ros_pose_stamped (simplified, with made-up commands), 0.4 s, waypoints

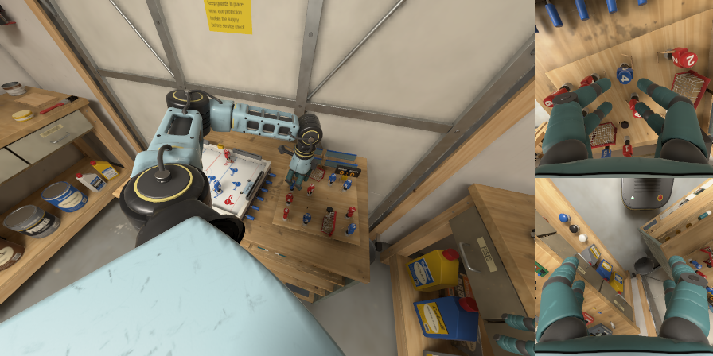R 358 -202 289, 0 0 -100, 0 100 0, 112, tips 19 -66 131, 19 66 131, -19 66 131, -19 -66 131. L 437 328 92, 0 0 -100, 95 32 0, 32, tips 19 24 131, 19 -24 131, -19 -25 131, -19 24 131. Base. Head 53 50. Camera 99 63 602, 38 52 -77, 80 -60 0
right_pose: {position: {x: 0.3578, y: -0.2017, z: 0.2894}, orientation: {x: 0.000, y: -1.000, z: -0.001, w: 0.000}}
right_gripper: {position: 0.1117}
right_thumb: {thumb_x: 0.0186, thumb_y: -0.0658, thumb_z: 0.1312}
right_index: {index_x: 0.0186, index_y: 0.0657, index_z: 0.1312}
right_middle: {middle_x: -0.0186, middle_y: 0.0657, middle_z: 0.1312}
right_ring: {ring_x: -0.0186, ring_y: -0.0657, ring_z: 0.1312}
left_pose: {position: {x: 0.4373, y: 0.3278, z: 0.0922}, orientation: {x: 0.583, y: 0.812, z: 0.002, w: 0.002}}
left_gripper: {position: 0.0322}
left_thumb: {thumb_x: 0.0188, thumb_y: 0.0245, thumb_z: 0.1309}
left_index: {index_x: 0.0186, index_y: -0.0239, index_z: 0.1309}
left_middle: {middle_x: -0.0186, middle_y: -0.0246, middle_z: 0.1308}
left_ring: {ring_x: -0.0186, ring_y: 0.0239, ring_z: 0.1306}
base: {forward: 0.0000, left: 0.0000, turn_left: 0.000}
head: {pan: 0.932, tilt: 0.872}

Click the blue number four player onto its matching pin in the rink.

right_pose: {position: {x: 0.3579, y: -0.2019, z: 0.2893}, orientation: {x: 0.000, y: -1.000, z: -0.001, w: 0.000}}
left_pose: {position: {x: 0.4378, y: 0.3300, z: 0.0575}, orientation: {x: 0.587, y: 0.810, z: 0.001, w: 0.002}}
left_gripper: {position: 0.0317}
left_thumb: {thumb_x: 0.0188, thumb_y: 0.0245, thumb_z: 0.1308}
left_index: {index_x: 0.0186, index_y: -0.0235, index_z: 0.1310}
left_middle: {middle_x: -0.0186, middle_y: -0.0242, middle_z: 0.1309}
left_ring: {ring_x: -0.0186, ring_y: 0.0235, ring_z: 0.1308}
base: {forward: 0.0001, left: 0.0000, turn_left: 0.000}
head: {pan: 0.929, tilt: 0.872}
